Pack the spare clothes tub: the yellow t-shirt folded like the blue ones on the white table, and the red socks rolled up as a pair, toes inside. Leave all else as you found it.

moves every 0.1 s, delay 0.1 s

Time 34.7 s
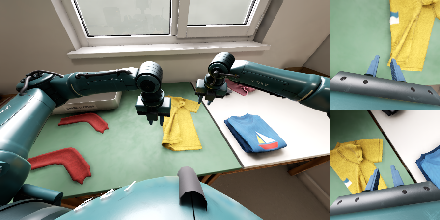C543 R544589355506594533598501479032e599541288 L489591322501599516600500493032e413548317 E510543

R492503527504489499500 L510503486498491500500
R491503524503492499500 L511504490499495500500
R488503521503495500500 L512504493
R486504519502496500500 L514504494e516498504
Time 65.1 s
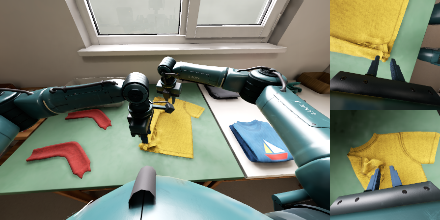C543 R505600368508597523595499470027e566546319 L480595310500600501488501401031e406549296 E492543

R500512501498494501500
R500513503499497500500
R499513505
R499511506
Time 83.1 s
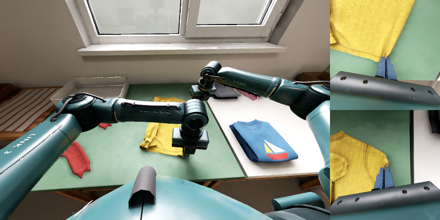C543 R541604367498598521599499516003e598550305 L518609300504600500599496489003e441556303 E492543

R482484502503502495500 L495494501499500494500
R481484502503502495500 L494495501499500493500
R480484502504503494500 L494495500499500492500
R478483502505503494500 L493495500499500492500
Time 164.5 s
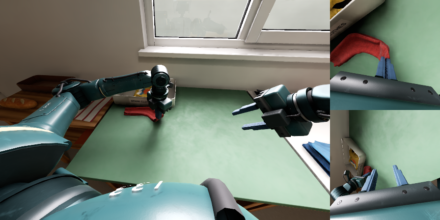C542 R557570310468582548553557438044e626549235 L489600345493599507568510428003e420558327 E522542

L500479504500496500500e500479503
L500478503499494499500e499478502
L500476503499491499500e501478502
L500475504499490499500e503482502
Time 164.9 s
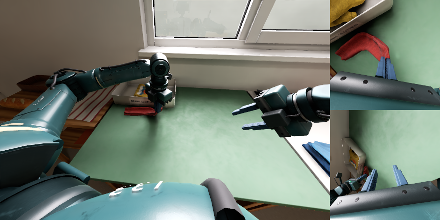C542 R557570310468582548553558438044e626549235 L489591346493600506574510433003e420550328 E522542

Re500500500 L501473504499489498500e502482501
L501474503499489498500e501480500
L501475503499489499500e502479500
L501477502499489499500e501480499
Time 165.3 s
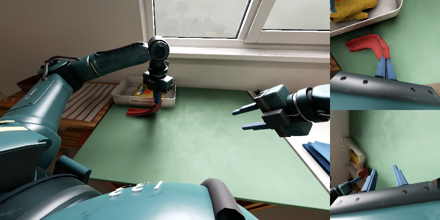C542 R557571310468582548553557438044e626549235 L489578348494600503585507447003e421539329 E522542

L501480502499487498500e502483499
L501483501499486498500e500484498
L504485500500484499500e502483498
L507487499500483499500e504486499
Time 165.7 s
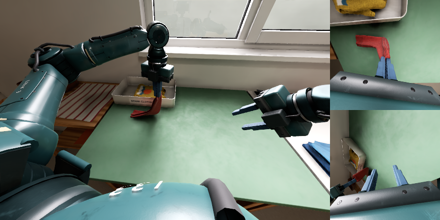C542 R557571310468582548553557438044e626549235 L489571348496600501593504463003e421534328 E522542

L510488498500482499500
L511489497500483499500
L513490497500484498500
L514491497500485498500
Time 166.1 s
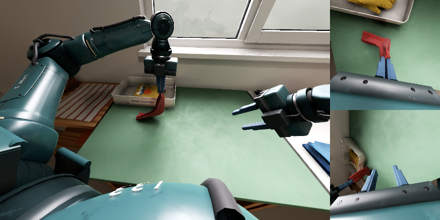C542 R557570310468582548553557438044e626549235 L495565347498600500600502491003e425528329 E522542

L514493497500486499500
L514494497499486499500
L514495496499487499500
L513496496500489499500
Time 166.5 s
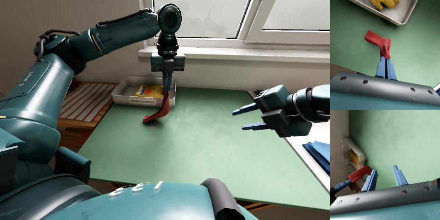C542 R557571310468582548553557438044e626549235 L500562346499600499599501510003e429527329 E522542

L512497497501490499500
L510498497500492499500
L506499498500495500500
L502500500500498500500
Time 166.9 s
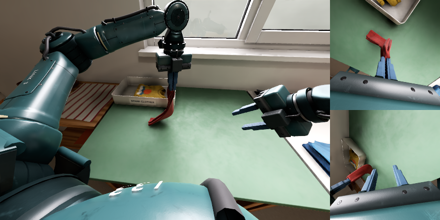C542 R557571310468582548553557438044e626549235 L505561345500600499597500523003e433526330 E522542

hold
hold
hold
R500498500 L500497500
R500491500e500492500 L500491500e500489499
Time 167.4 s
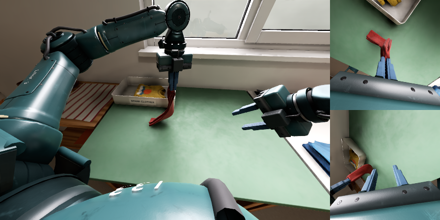C542 R557571310468582548553557438044e626549235 L505561345500600500597500524003e433526330 E522542

R500483500e500484500 L500483500e500481499
R500476500e500479501 L500476499e501478500
R500476500e500478501 L500476500e501478500
R500479500e500479500 L500479500e500479500
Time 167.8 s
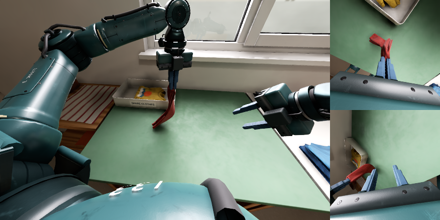C542 R557569310468582548553557438044e626549235 L505560345500600500597500524003e434524330 E522542

R500482500e500480499 L500482500e500481500
R500487500e500483498 L500487500e499484501
Le500492501
hold
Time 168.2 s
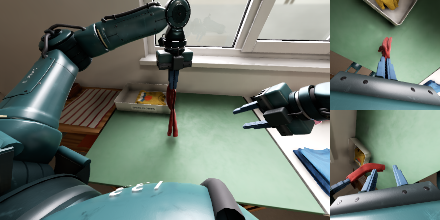C542 R557570310468582548553557438044e626549235 L505560345500600500597500524003e433525330 E522542

hold
hold
hold
hold
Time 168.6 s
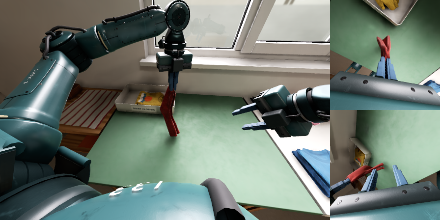C542 R557570310468582548553557438044e626549235 L505561345500600500597500524003e433525330 E522542

hold
hold
R500500501
R499500505503499500500
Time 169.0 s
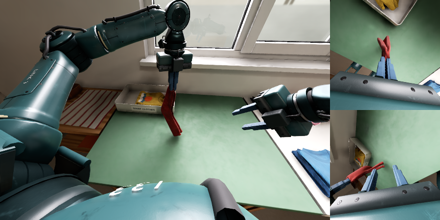C542 R557570310468582548553557438044e626549235 L505561345500600500597500524003e433525330 E522542

R499499511508496499500
R498499519513494498500e500503499
R497497526518491496500e501503498
R496495529524488494500e500507497
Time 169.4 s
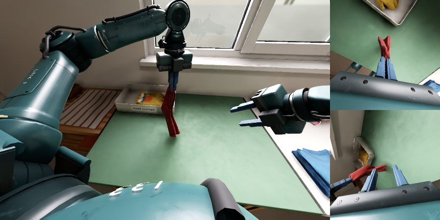C542 R556570315466576555557563447044e626550235 L505561345500600500597500524003e433525330 E522542

R495493530528486491500e500510497
R494492529531485488500e499509499
R491490526534483486500e499509498
R489489520536482484500e500511495
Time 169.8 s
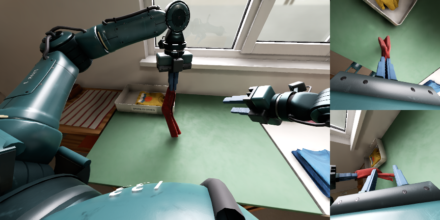C542 R554568328461555574573568488044e626554234 L505561345500600500597500524003e433525330 E522542

R486489512536482482500e500511495
R482491504535482481500e499510497
R480494497533482481500e499509497
R480497491531483482500e500507496
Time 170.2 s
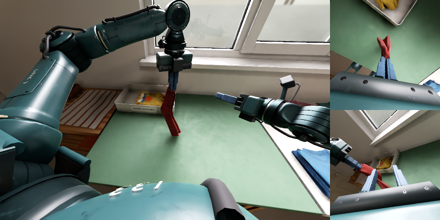C542 R548563334449523583583539540044e626558233 L505561345500600500597500524003e433525330 E522542

R481499487528485485500
R483501486522487488500
R486501488517490491500
R491501491511494494500
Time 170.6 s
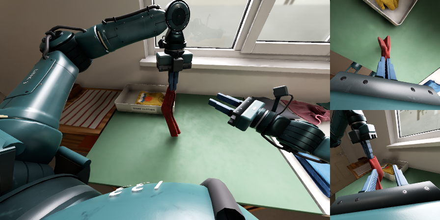C542 R539563329433503574574494567044e625561231 L505561345500600500597500524003e433525330 E522542

R495501495505497497500
hold
R500500500
R500500500500500500500
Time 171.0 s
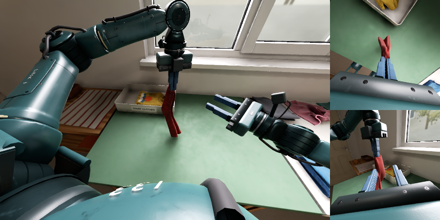C542 R537563327430500571570486570044e625562231 L505561345500600500597500524003e433525330 E522542

hold
hold
hold
hold
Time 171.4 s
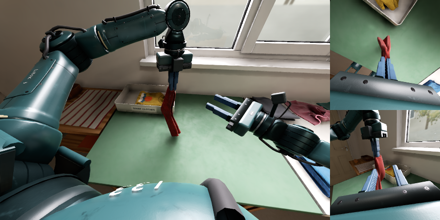C542 R537563327430500571570486570044e625562231 L505561345500600500597500524003e433525330 E522542

hold
hold
hold
hold
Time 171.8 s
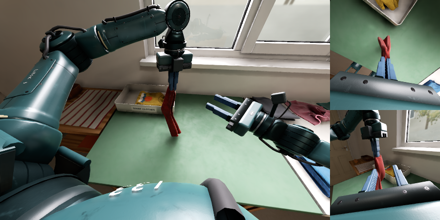C542 R537563327430500571570486570044e625562231 L505561345500600500597500524003e433525330 E522542

hold
L503499500500498500500
L507498499500495500500
L510498499500493500500
L511497499500493500500
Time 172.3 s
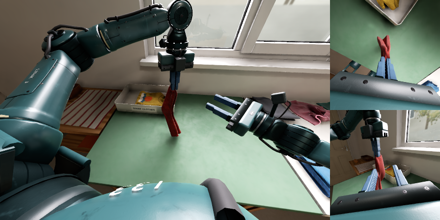C542 R537563327430500571570486570044e625562231 L507561344500600500596500528003e435525330 E522542

L512497498500492500500
L513497498500491500500
L514497498500490500500
L515497498500489500500
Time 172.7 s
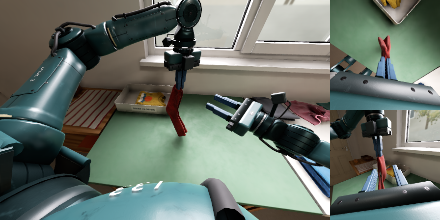C542 R537563327430500571570486570044e625562231 L512559344500600499592500540003e440523330 E522542

L516498497501489500500
L517498497501489500500
L517498497500490500500
L516498496500490500500
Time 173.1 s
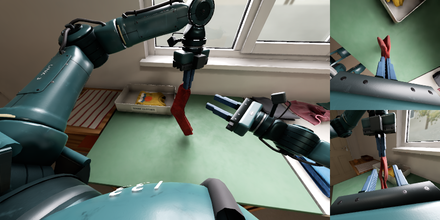C542 R537563327430500571570486570044e625562231 L519558342500600500584500555003e446522330 E522542

L515498494500491500500
L513498492500492500500e511493497
L512499489500493500500
L511499488500494500500
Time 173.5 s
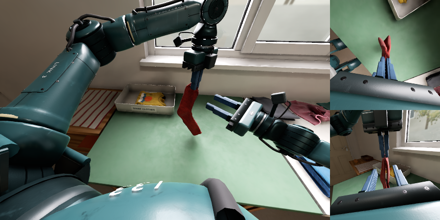C542 R537563327430500571570486570044e625562231 L526558339500600500575500566003e453519329 E522542

L509499488500495500500
L507499490500496500500
L504500494500497500500
hold
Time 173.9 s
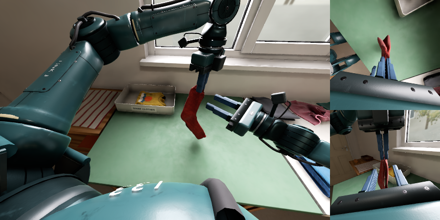C542 R537563327430500571570486570044e625562231 L529557335499600500571500570003e456519328 E522542

hold
hold
hold
hold
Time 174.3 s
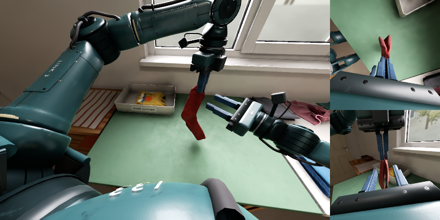C542 R537563327430500571570486570044e625562231 L529557335500600500571500571003e456519328 E522542

hold
hold
hold
hold
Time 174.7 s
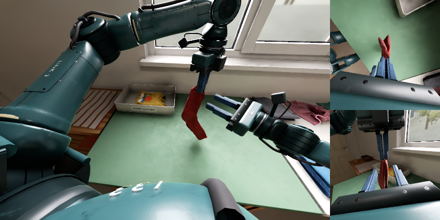C542 R537563327430500571570486570044e625562231 L529557335500600500571500571003e456519328 E522542

hold
hold
hold
hold
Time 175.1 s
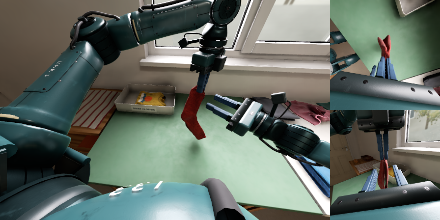C542 R537563327430500571570486570044e625562231 L529557335500600500571500571003e456519328 E522542

hold
hold
hold
hold
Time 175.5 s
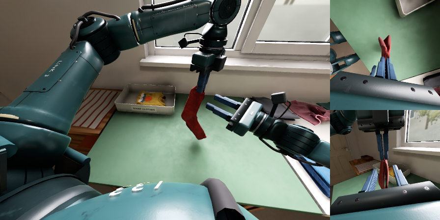C542 R537563327430500571570486570044e625562231 L529557335500600500571500571003e456519328 E522542

hold
hold
hold
hold
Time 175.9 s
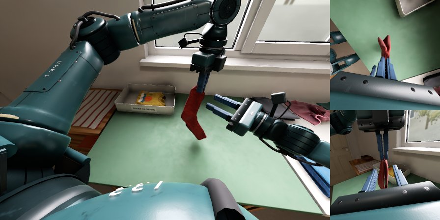C542 R537563327430500571570486570044e625562231 L529557335500600500571500571003e456519328 E522542

hold
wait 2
L504500497
L507500494
L510500491
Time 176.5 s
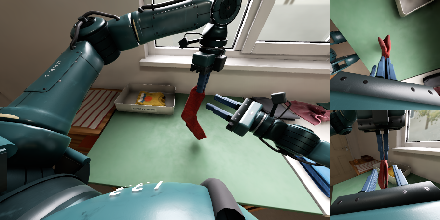C542 R537563327430500571570486570044e625562231 L530557334500600500571500571003e457519328 E522542

L511500489500500499500
L512500488
L512501487
L512501487
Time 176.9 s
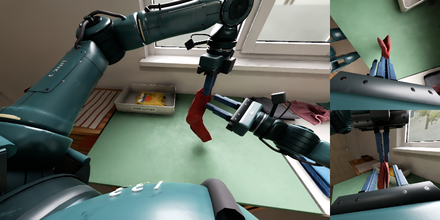C542 R537563327430500571570486570044e625562231 L534557330500600500571500570003e460518327 E522542

L512500488
L510500491
L508500493
L504500496
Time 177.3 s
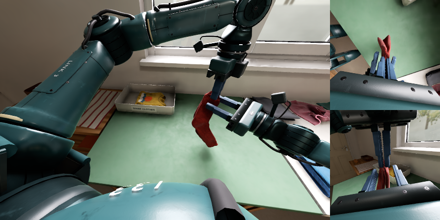C542 R537563327430500571570486570044e625562231 L539558325500600500571500571003e465518326 E522542

L501500498
hold
hold
hold
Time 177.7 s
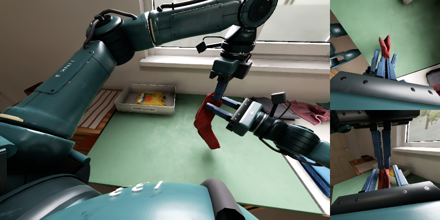C542 R537563327430500571570486570044e625562231 L540558323500600500571500570003e466518326 E522542

R500500500500500500488
hold
hold
hold
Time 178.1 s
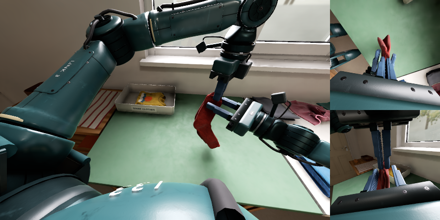C542 R537563327430500571570486570033e625562231 L540558324500600500571500570003e466518326 E522542

R500500500500500500488
hold
hold
hold
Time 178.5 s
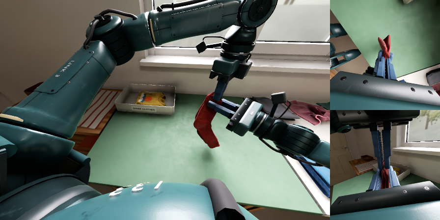C542 R537563327430500571570486570020e625562231 L540558324500600500571500570003e466518326 E522542

R500500500500500500490
hold
hold
hold
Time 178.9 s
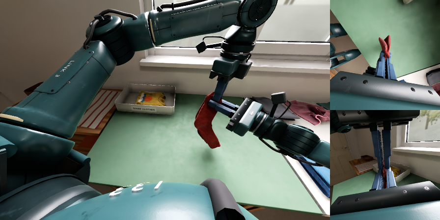C542 R537563327430500571570486570009e625562231 L540558324500600500571500571003e466518326 E522542

R500500500500500500491
hold
hold
hold
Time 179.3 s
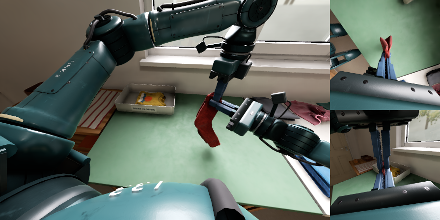C542 R537563327430500571570486570004e625562231 L540558323500600500571500570003e466518326 E522542

hold
hold
hold
hold
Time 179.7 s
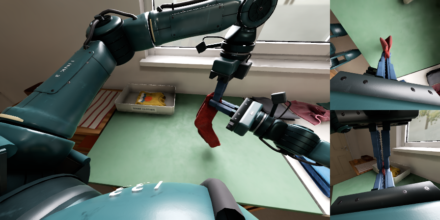C542 R537563327430500571570486570004e625562231 L540558323500600500571500570003e466518326 E522542

hold
hold
L501500501500500500510
L501499501500500500512
hold
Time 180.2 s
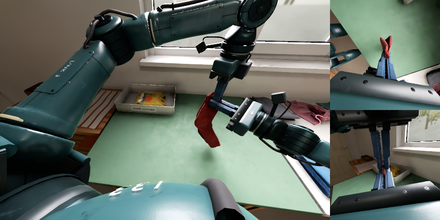C542 R537563327430500571571486570004e625562231 L540558323500600500571500570006e466518326 E522542

L500499500500501500507
hold
L499499501499500499504
L495497504497500497500
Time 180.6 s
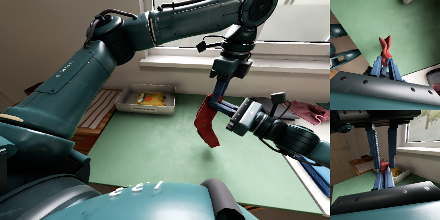C542 R537563327430500571570486570004e625562231 L540557324500600500571500570021e466518326 E522542

L491495509496500495503
L487495513495500495500
L485496515494500495504
L486498515493500493500e476507506
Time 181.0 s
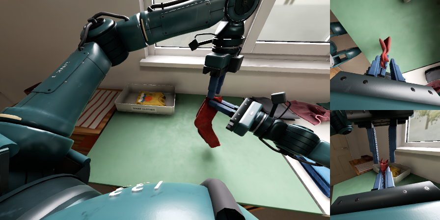C542 R537563327430500571570486570004e625562231 L537556327506600494571500570028e461520328 E522542

L487499515492500491500
L486501515490499490500
L486503515489499489505
L486503515489500489500
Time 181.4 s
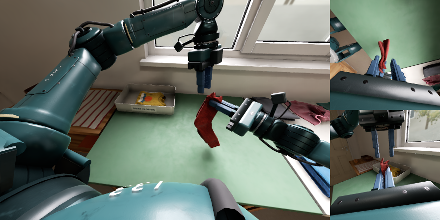C542 R537563327430500571570486570004e625562231 L531555334518597482571500570032e450524331 E522542

L487504514489500489500
L488505512489500489500
L489505510489500489504
L491506507488500488500
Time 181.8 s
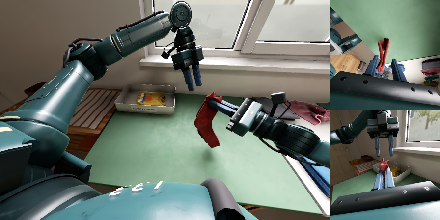C542 R537563327430500571570486570004e625562231 L525557340534588466571500570037e440533332 E522542

L492508504488500488500
L493511503488500488500
L493514503487500488505
L494517503487500488500
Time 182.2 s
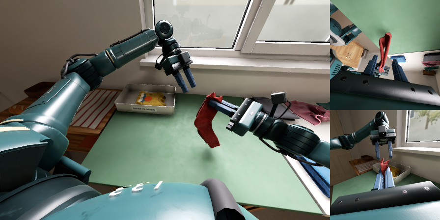C542 R537563327430500571570486570004e625562231 L521560342549573452571499570041e433543332 E522542

L495519502487500487500
L495522501487500487500e490526495
L496524501488500487504
L497525501488500488500
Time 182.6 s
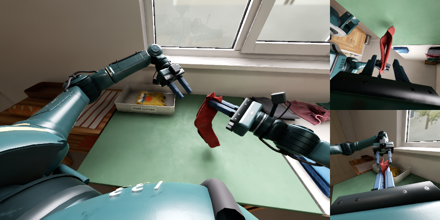C542 R537563327430500571570486570004e625562231 L519569343560551439571500570046e428555330 E522542

L498525501488500489500
L499516500493500493500
hold
hold
